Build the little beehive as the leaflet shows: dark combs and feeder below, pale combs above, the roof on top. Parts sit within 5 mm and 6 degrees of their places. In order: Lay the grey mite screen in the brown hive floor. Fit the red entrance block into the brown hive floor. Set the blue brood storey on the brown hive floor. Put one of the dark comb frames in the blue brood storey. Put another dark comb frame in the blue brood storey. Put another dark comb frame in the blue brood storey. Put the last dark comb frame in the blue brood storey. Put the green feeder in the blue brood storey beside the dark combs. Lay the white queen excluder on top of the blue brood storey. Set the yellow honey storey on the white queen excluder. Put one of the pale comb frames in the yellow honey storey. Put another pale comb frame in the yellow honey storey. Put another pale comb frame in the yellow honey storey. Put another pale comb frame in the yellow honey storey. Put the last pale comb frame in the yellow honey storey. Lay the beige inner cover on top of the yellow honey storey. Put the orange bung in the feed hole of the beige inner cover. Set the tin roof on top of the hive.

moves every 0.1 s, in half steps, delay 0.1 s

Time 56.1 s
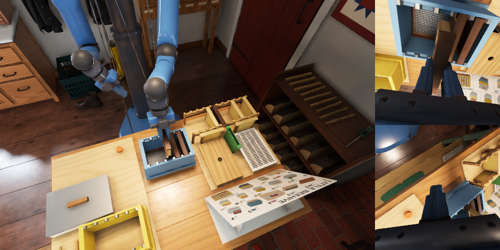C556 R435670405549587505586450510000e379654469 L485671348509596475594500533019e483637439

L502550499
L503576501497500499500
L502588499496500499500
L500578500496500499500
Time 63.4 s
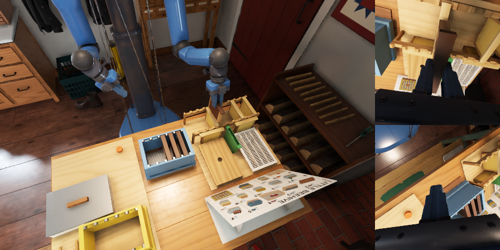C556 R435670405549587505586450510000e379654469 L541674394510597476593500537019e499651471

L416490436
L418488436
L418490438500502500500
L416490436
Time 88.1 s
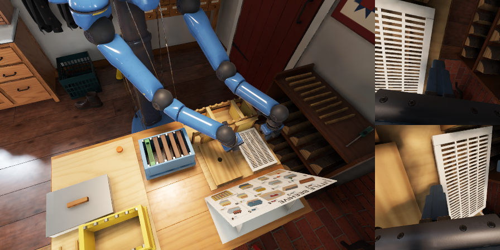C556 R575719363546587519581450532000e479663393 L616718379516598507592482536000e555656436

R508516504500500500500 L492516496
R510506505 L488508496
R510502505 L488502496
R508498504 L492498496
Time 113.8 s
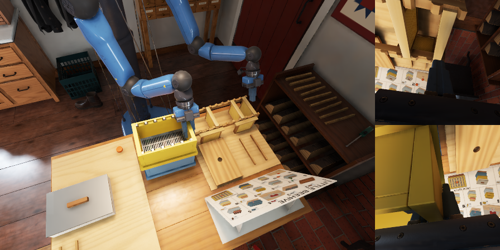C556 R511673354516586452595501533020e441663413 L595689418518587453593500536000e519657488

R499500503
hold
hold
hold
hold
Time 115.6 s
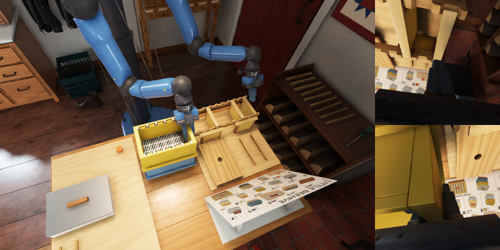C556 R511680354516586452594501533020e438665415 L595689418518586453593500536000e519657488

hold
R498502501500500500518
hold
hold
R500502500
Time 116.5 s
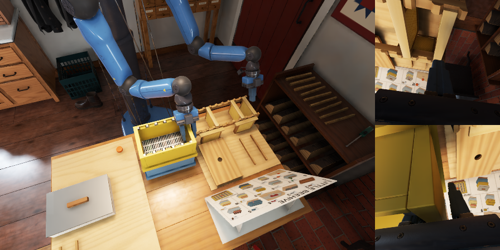C556 R511680354516586452594501533038e437665415 L595689418518586453593500536000e519657488

R500440500 L501526502
R500420500 L501526502
R505418496497500497500 L501520502
R511434488492502490500
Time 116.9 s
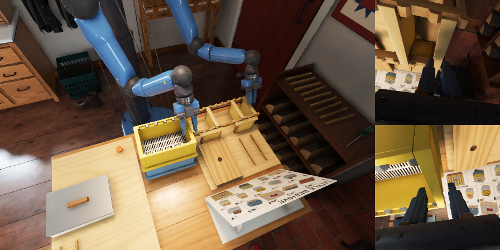C556 R511666354517586452594500533038e443663413 L595694419518587453593500536022e518657488

R519446481487504481500
R526446478484506474500
R529444481483506470497
R530442489481504471500
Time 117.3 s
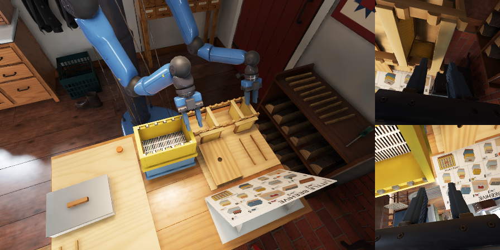C556 R516653350528577443595488530038e446661411 L596695419518587453593500536036e518657488

R530442500482502468500
R528446513484500467500
R525452529486498467500
R518462545488496466500
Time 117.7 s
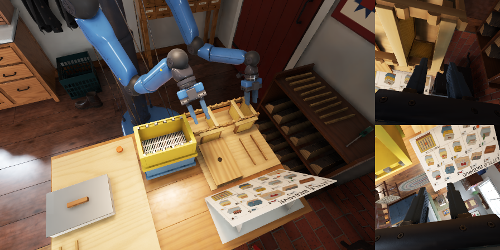C556 R522641351544561434590470532035e446662413 L596695419518587453593500536036e518657488

R505486562492494471500
R489512576494492477500
R472538576499492485500
R456556567502494495500
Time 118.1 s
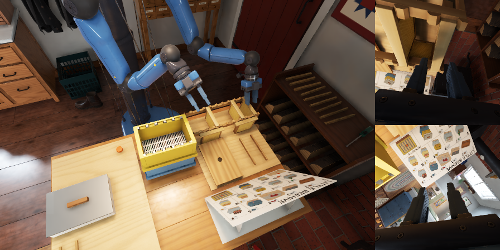C556 R522640366558547433581455538035e434666421 L596695419518587453593500536036e518657488

R445566554503496501500
R438572541503496508500
R433574532504498511500
R426572526503500514500
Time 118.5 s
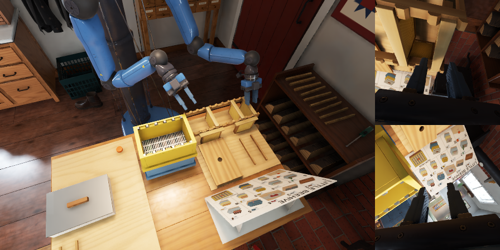C556 R510655377559549436580456540035e412669428 L595695419518587453593500536036e518657488

R423570523503500514500
R420566520503502516500
R414562516502502518500
R411560512500502519500
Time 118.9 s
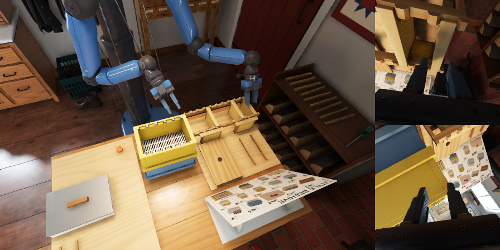C556 R492670382552557437585464538035e390666432 L596695419518587453593500536036e518657488

R410556511500504519500
R412552510500504519500
R422544507502502516500
R440532504501502515500
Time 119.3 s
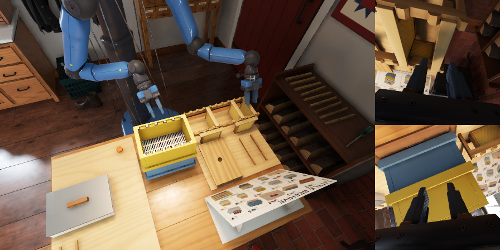C556 R473682385542564436590477536035e372658434 L595695419518587453593500536036e518657488

R463518503
R485508501499502504500
hold
R503500501500500500500
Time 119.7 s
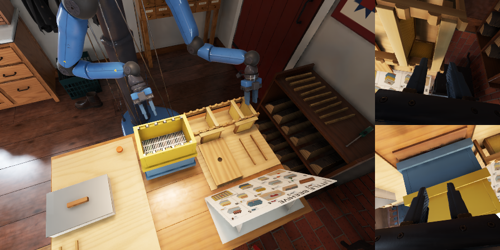C556 R466686385538566436592482535035e365654436 L595695419518587453593500536036e518657488

hold
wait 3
L501498502
hold
hold
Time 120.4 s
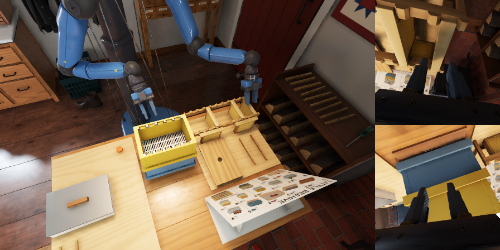C556 R466686385538566436592482535035e365654435 L596695419518587453593500536036e518657488

hold
L500518500
L499536498502500499500
L499542498
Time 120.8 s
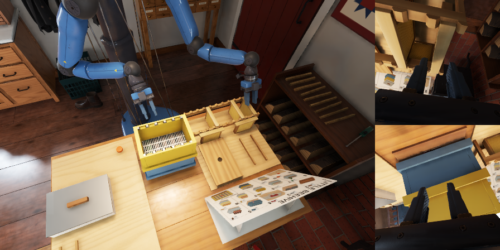C556 R466686385538566436592482535035e365654435 L596697419518587453593500536036e518657488

L500538500
L500522500
hold
L500498500
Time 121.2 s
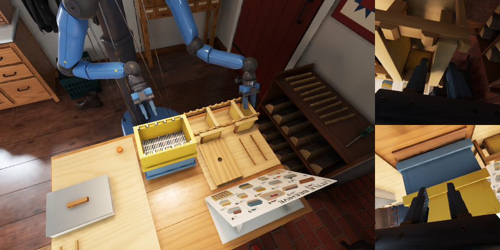C556 R466686385538566436592482535035e365654435 L596704419518587454593500536036e518658489

L500498500500500500464
hold
L500500500
hold
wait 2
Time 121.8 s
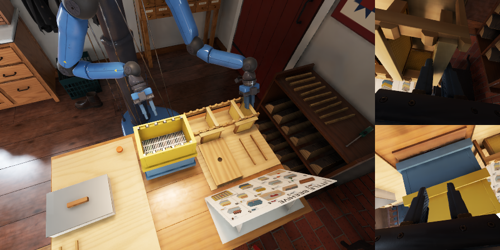C556 R466686385538566436592482535035e365654435 L596704419518587454593500536019e518657489

L500496500
L500476500
L500450500
L500424500
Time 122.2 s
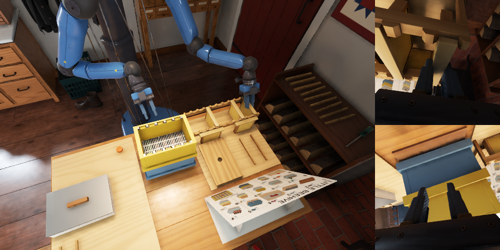C556 R466686385538566436592482535035e365654435 L596702419518587454593500536019e518657488

L500406500
L497402499
L492410494
L472430480
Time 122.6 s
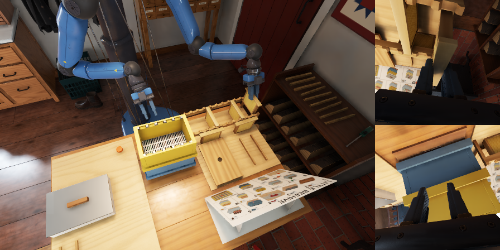C556 R466686385538566436592482535035e365654435 L595683419518587454593500536019e520656487

L449450463
L431462450
L422466443
L418468442500502500500
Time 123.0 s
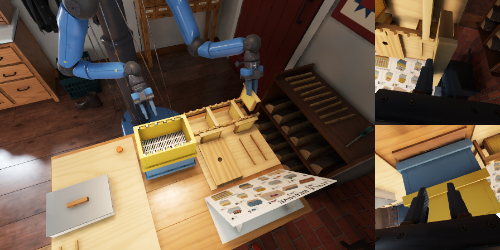C556 R466686385538566436592482535035e365654435 L585670412518587454593500536019e518655483

L419468444
L419468444
L418468442
L420468441498502501500
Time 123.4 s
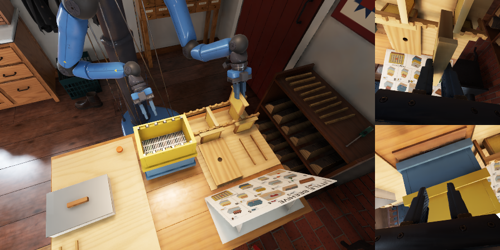C556 R466686385538566436592482535035e365654435 L567663399518587454593499536019e512655476

L420468441
L418468442500502500500
L419468444
L419468444
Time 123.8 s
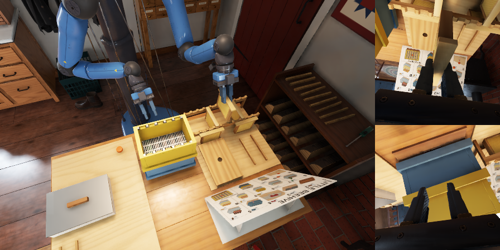C556 R466686385538566436592482535035e365654435 L549656386518587453594499535019e506653468

L418468442
L420468441500502500500
L420466443
L419466444
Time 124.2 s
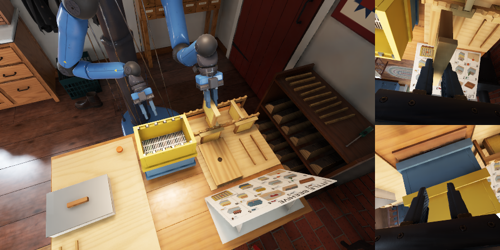C556 R466686385538566436592482535035e365654435 L530649373518587454594499534019e499649459

L418468442498502501500
L420472443
L424478448
L442494461
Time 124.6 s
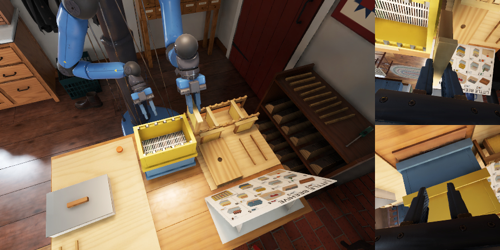C556 R466686385538566436592482535035e365654435 L512642361517587453594499533019e492642449

L463510475
L483510487
hold
hold
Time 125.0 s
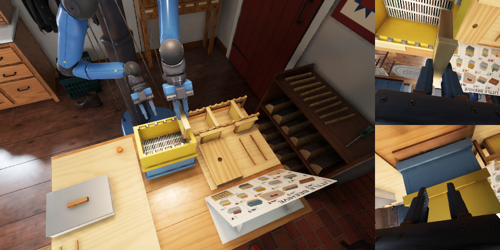C556 R466686385538566436592482535035e365654435 L503643354517587453594499533019e487640446

hold
L500524500501500502500
L499552498
L499576498498500501500
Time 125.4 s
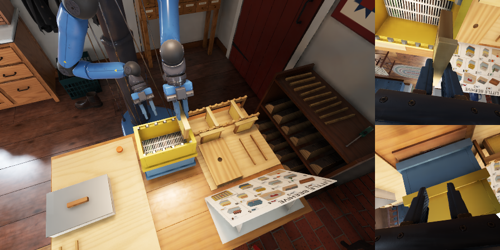C556 R466686385538566436592482535035e365654435 L503645354517587453594500533019e487640446

L500590500496502499500
L500580500
L500558500497500499500
L500534500
